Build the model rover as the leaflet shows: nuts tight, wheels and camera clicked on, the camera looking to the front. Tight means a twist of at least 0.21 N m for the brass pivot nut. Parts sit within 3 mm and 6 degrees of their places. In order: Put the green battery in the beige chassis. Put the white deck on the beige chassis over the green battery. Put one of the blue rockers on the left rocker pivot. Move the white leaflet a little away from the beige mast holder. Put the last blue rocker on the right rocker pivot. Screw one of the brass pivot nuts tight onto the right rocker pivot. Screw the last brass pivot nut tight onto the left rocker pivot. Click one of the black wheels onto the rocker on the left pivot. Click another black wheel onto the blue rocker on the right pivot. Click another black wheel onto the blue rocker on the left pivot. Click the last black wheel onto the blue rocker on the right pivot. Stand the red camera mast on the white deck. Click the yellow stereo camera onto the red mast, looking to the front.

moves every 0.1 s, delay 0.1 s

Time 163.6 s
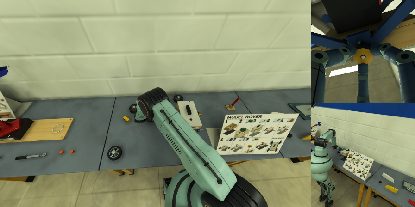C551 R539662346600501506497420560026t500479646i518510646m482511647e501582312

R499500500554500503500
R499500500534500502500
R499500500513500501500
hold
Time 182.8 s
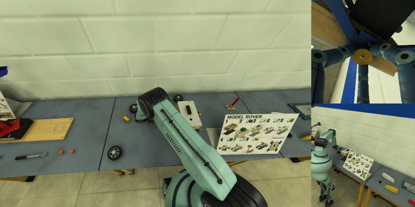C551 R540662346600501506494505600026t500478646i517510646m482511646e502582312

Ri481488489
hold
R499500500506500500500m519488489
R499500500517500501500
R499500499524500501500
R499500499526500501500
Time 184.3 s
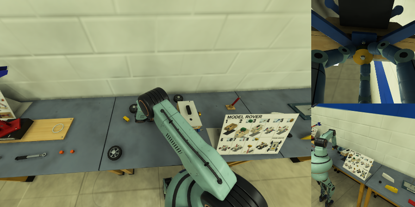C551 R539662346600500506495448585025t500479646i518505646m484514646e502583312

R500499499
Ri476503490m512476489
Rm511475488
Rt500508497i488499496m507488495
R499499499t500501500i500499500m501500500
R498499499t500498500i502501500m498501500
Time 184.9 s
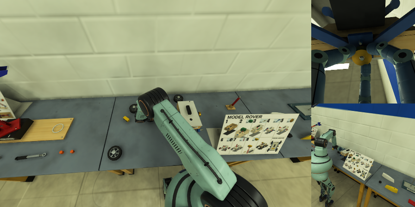C551 R539662346600500506495442581026t500478646i519504646m485516646e502583312

R498499499t500496500i503503500m496501500
Rt500490500i508509500m489503500
Rt500490500i509510500m489502500
Rt500495500i507509500m492500500
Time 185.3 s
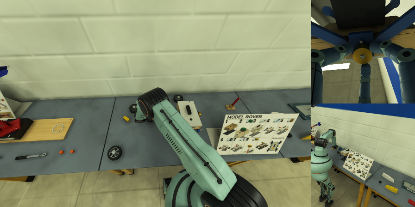C551 R539662346600500506495442581043t500469647i526511646m476518646e502583312

Ri502505500
hold
R493500499t500488500i510507500m489505500
R480500498t500476500i520512500m479511500
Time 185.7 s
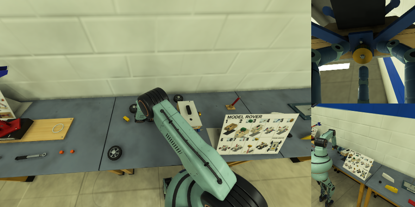C551 R538661346600500506495442581052t500466647i530517647m471518647e501583312

R470499498496498499500t500468500i527516500m472515500
R466496498489494498500
R472493497483489496500
R485492498477485495500
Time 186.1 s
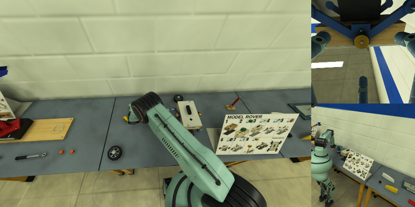C551 R525660345599499515486454588113t500435647i555532647m444532647e494584306

R495492498474484493500
R500492499474484492500
R501494499474484492500
R502494499473484491500
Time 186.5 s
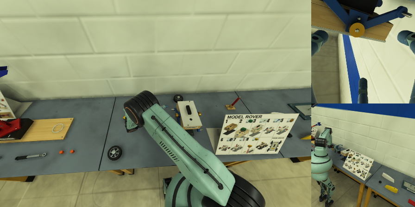C551 R524657346593499537463489592115t500434647i557533647m443532647e491578302

R502495499473485490500
R502496499474485490500
R501498500474485490500
R501499500474485490500
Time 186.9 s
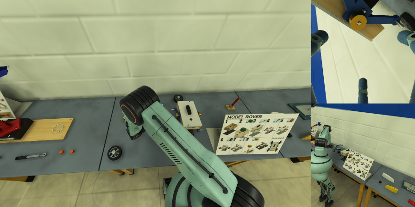C551 R524655346580506559443536574115t500434647i557533647m443532647e492566298

R499500501475484490500
R497501502475483490500
R495502503475483490500
R492504504475483490500
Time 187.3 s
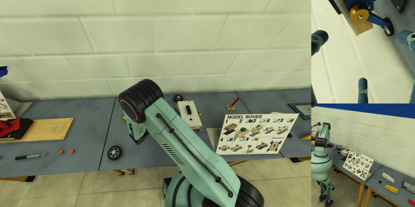C551 R523656347568518572437564543115t500434647i557533647m443532647e494559295

R489506505476482490500
R486507505476481490500
R483509504477480490500
R480511503478479490500
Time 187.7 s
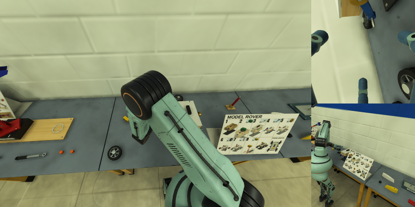C551 R516660349548539578444583494115t500434647i557533647m443532647e499549293

R477512501479478489500
R474512499480477489500
R470511498482477491500
R466509498484477492500
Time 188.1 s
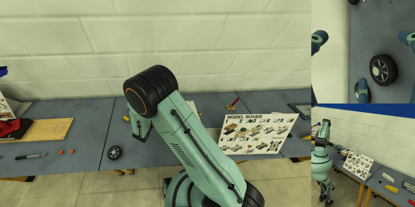C551 R506665349532554578464583457115t500434647i557533647m443532647e501546291

R467509503487480494500
R471511511490484497500
R480513516493489499500
R491514517
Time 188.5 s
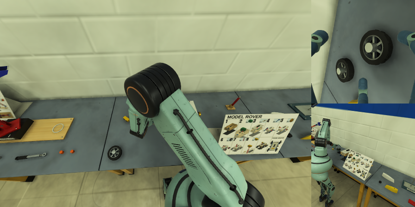C551 R492670352516566574485575436115t500434647i557533647m443532647e502544291

R499511513
hold
hold
hold
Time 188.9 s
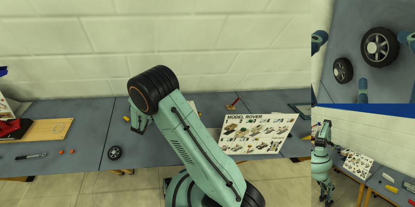C551 R491674356514567573486574435115t500434647i557533647m443532647e502548295

hold
R502509505499499499500
R504517509
R504517512
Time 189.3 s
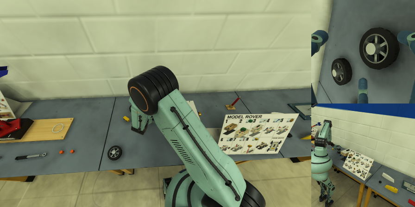C551 R492677357514567572487574434115t500434647i557533647m443532647e502551297

R503513513
R502510512
R502508509
R501506507
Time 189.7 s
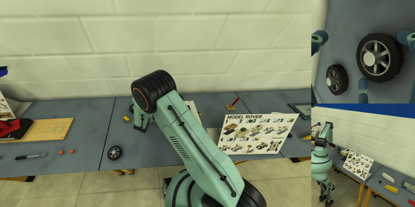C551 R493682362514567572487574434115t500434647i557533647m443532647e502555301

R501506506
hold
hold
hold
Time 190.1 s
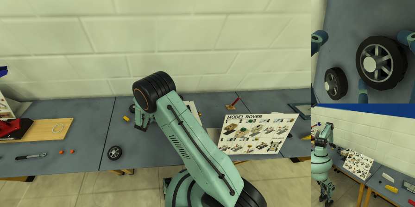C551 R493684364514567573487574434115t500434647i557533647m443532647e502557302

hold
R500501501t500513500i490494500m510494500
hold
R500501500t500511500i490494500m510494500
R500501500i500501500m504498500
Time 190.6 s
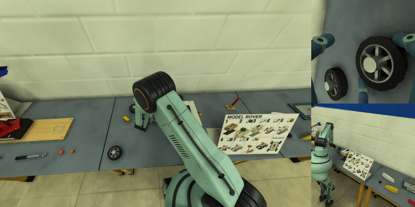C551 R493684364514567573487574434096t500445647i550528647m450528647e503557302

Rt500503500i501501500m500501500
R500499500t500499500i499500500m501500500
Rt500499500i488494500m511495500
R500498499t500510499i475486497m525487497
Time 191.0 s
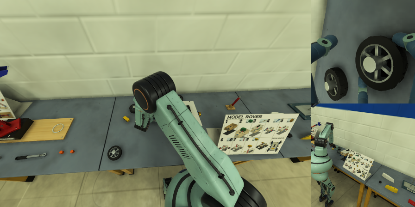C551 R493684364514567573487574434094t500447647i549528647m451527647e502557302

R500493500t500522497i463479491m537480491
R500487500t500523496i460480489m539480489
R501482500t500493501i495505500m503503500
R501479499t500484502i495511500m503508500
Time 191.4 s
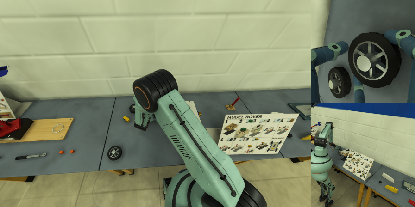C551 R493679364514567573487574434073t500466645i548515646m452515646e504553301

R500479500i494513500m504510500
R500482500i494505500m506506500
R500489500i492503500m508505500
Ri491500500m510504500
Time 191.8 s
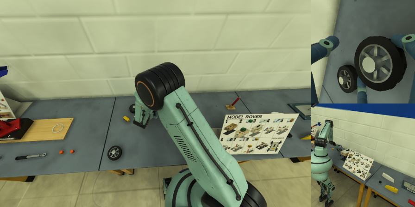C551 R493672364514567573487574434092t500450646i548528646m451527646e506547298

Ri490499500m511502500
Ri489498500m512499500
Ri488497500m513497500
Ri487496500m513496500
Ri486495500m514495500
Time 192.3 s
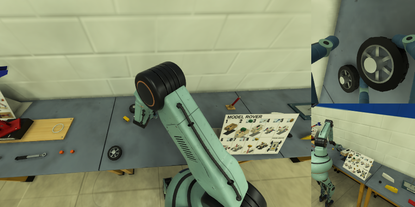C551 R493672364514567573487574434093t500450646i548529646m452530646e506547298

Ri485495499m515494499
Ri484495499m516494499
Ri484495499m517494499
Ri483494499m518494499
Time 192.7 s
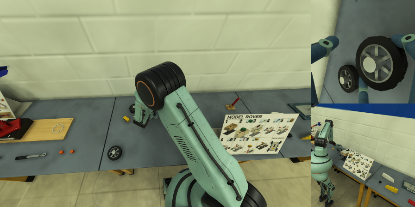C551 R493672364514567573487574434091t500450646i548527647m452528646e506547298

Ri482494499m518494499
Ri480495498m519494498
Rm520494498
Ri479495498
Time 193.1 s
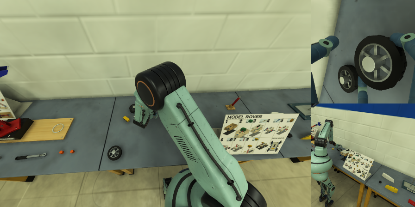C551 R493672364514567573487574434090t500450646i548525647m452526647e506547298

R501494497499499498500i478495498m521495498
R503485492499498494500i477495497m522495498
R506485484498496487500m523495498
R510495474497493479500i476496497m524496497
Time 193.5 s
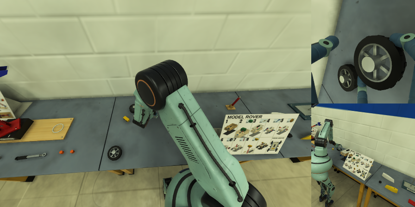C551 R494668362517567572494574433089t500450646i548525647m452525647e507543294

R513503468495491474500i475496497m525496497
R516506465494490471500m526496497
R517507465494490470500i474496496m527496497
R517507466493490469500i473496496m527496496
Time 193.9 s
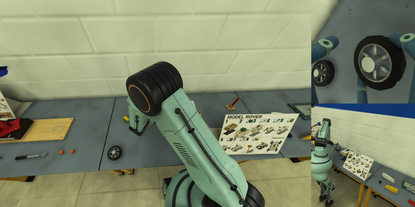C551 R501668348532563571531564430089t500450646i548525647m452525647e500545290

R516507467492490468500i472496496m528496496
R516506469492490469500m529496496
R516507470492490470500i471496495m530496495
R516508470491491470500i470496495
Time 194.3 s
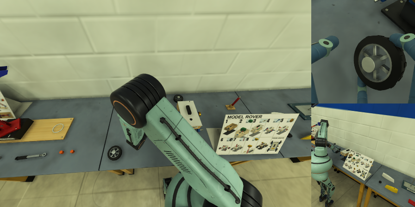C551 R507670336545554571562538431089t500450646i547525646m452525647e493550286

R516508473491492470500m531496495
R516507478491492472500i469496495m532495495
R517508486492493476500i468496494m533495494
R520509495493495480500
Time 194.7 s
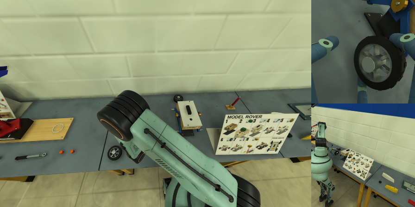C551 R515673324556541572579497439089t500450646i547525646m452525647e483560282

R521510504495497486500i467496494m534495494
R518509510497498492500i466495494m535495494
R512506510m536495493
R506503505i465495493
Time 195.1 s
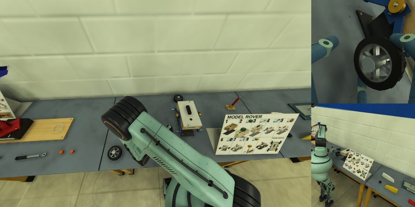C551 R523677325560534572580475445089t500450646i547525646m452525647e482568287

Rm537495493
Ri464495493m538495492
Ri463495492m539495492
hold
R501500499500501499500i462495492m540495491
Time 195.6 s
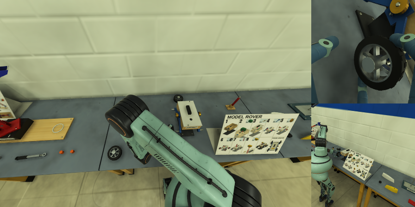C551 R525678326560534572580474445089t500450646i547525646m453526647e483569289

R504500498500502498500i461495492
R507500498500503497500i461495491m541494490
R508500497500503497500i460495491m542494490
R506500497500503498500
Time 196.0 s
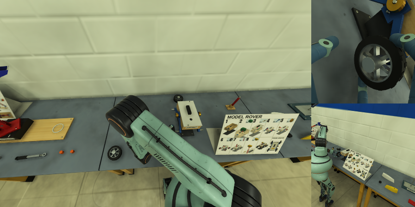C551 R527678325564531570577472443089t500450646i547525646m453526646e483571289

Ri459495490m543494489
Ri458494490
Rm544493489
Ri457494489
R501500501m545493488
R502501501i456494489
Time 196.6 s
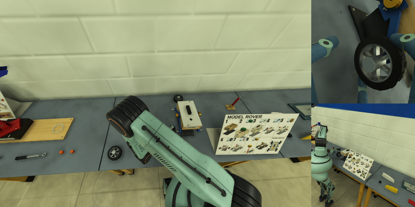C551 R528678325565531569576471441089t500450646i547525646m453526646e483571290

R503501501i455494488m546493488
R504500500
R504500500i454494488m547493488
R504500500
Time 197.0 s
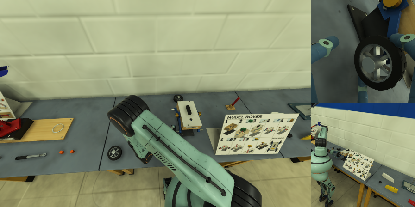C551 R530678325565531569576471441089t500450646i547526646m453526647e483571291

R504500500
R504500500i453494487
R503500500m547494487
hold
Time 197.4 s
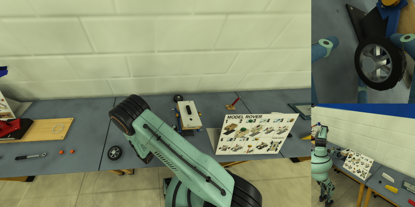C551 R531678325565531569576471441089t500450646i547526646m453526646e484571292

hold
Ri453495487
hold
R502500501
R504500501
R506500500
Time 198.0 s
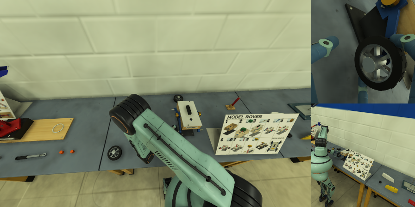C551 R532678325565531569576471441089t500450646i547526646m453526646e484572292

R507500500
R507500501i452495487
R506500501m548494487
R506500500
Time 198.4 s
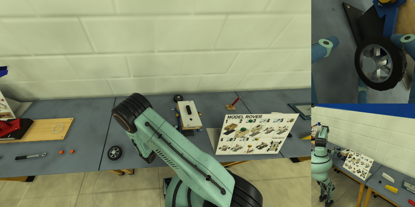C551 R535678325565531569576471441089t500450646i547527646m453526646e485572293

R506500500
R505500500m548495487
R507500501i452495487
R507501501
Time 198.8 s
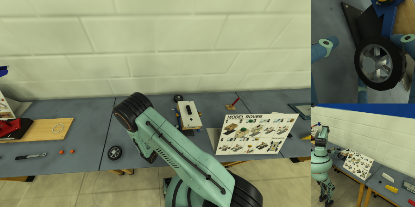C551 R536678325565531569576471442089t500450646i547526646m453526646e486572294

hold
Rm548496487
hold
Rm548497487
R505500501i451497487
R502500501
R500501501
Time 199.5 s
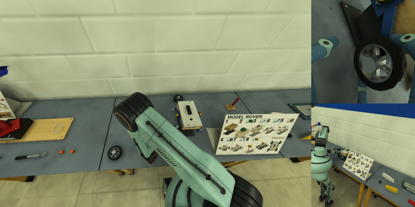C551 R537678325566531569575471441089t500450646i547526646m453526646e487572295

R498500500m549497487
R497500500
hold
hold
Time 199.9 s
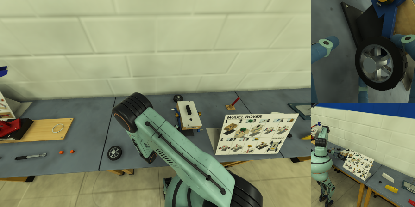C551 R535678325565531569576471441090t500450646i547529647m453528647e486572294

hold
R502500499t500485500i461502493m538502493
R503500500i463503494m537503494
Ri465503495m535504495
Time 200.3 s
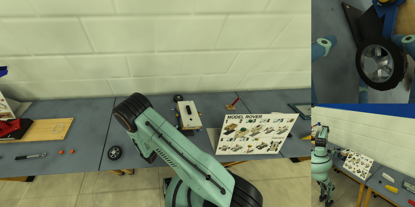C551 R535678325565531569576471442096t500442647i547529647m453529647e486572294

Ri466503496m534504496
R503500499i468503496m532504496
Ri469503496m531504496
Ri471503497m529504497
Ri472503497m527504497
Ri474504497m525504497
Ri475504498m524505498
Ri477504498m522505498
Ri478505498m520505498
Ri480505499m519506499
Ri481505499m517506499
Ri483505499m515506499
Ri485505499m514506499
Ri486505499m512506499
Ri488505499m511506499
Ri489505499m509506499
Ri490505499m508506499
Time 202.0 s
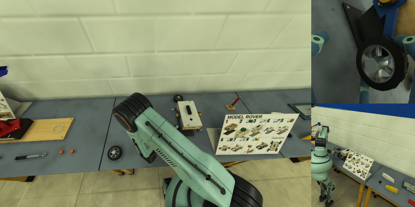C551 R535678325565531569576471442105t500435646i548533647m452533647e486572294

Ri492505499m507506499
Ri493505500m506506500
Ri494505500m505506500
Ri495505500m502503500
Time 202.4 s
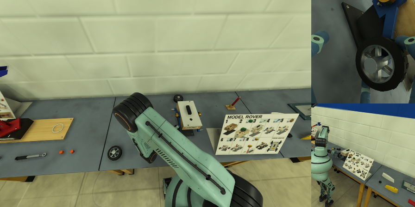C551 R535678325565531569576471442108t500435646i549536647m451537647e486572294

Ri497501500m501500500
R497498495i498500500m500499500
R489494486i499499500m499499500
R478490482502501502500i500498500m499499500
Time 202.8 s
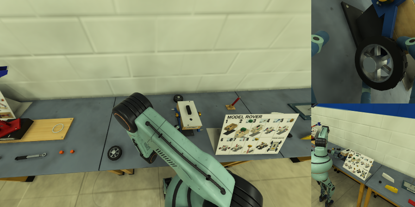C551 R535678324565531569576471441110t500435646i549537647m450537647e485572293

R468487484504505507500i502498500m496497500
R465486498507510514500i506496500m494496500
R472488520509514520500i507497499
R482491539512516523500
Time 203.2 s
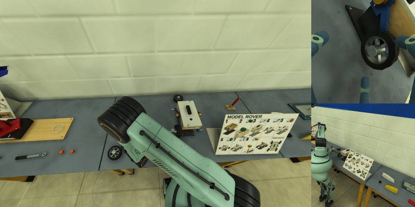C551 R523673320567534566574483435110t500435646i551535647m447534647e482564284

R489492548514517523500i503499500
R493492550514517523500
R496493550514516523500
R500493551515517523500
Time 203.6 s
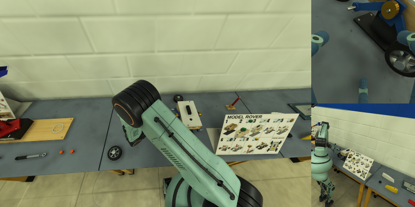C551 R517669341569547556550524417113t500435646i556532647m444533647e496555294

R503494553516517522500
R506494555516517522500
R510493555515517522500
R515492557516518521500
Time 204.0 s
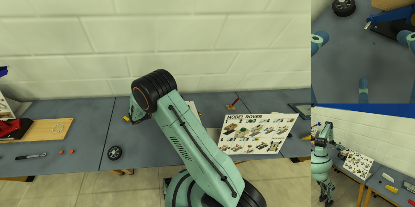C551 R518667364565557549514555418113t500435646i556532647m444533647e507553303

R521492557517518520500
R527495555516518519500
R533498552516519518500
R538503546515519515500
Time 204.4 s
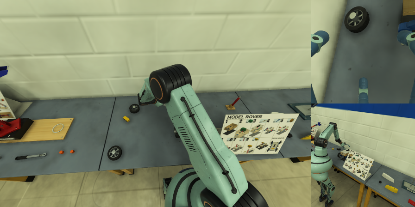C551 R528664388561565546473571435113t500435646i556532647m444533647e519557312

R539509538513517512500
R537514531511514509500
R532517523508510506500
R526517516504507504500
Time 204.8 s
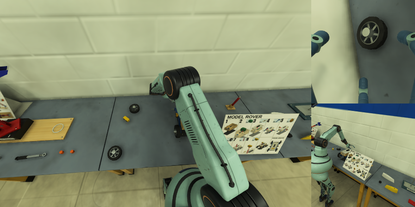C551 R544669404561567542448574458113t500435646i556532647m444533647e528565320

R519515511502503502500
R512512507501501501500
R505506503
hold
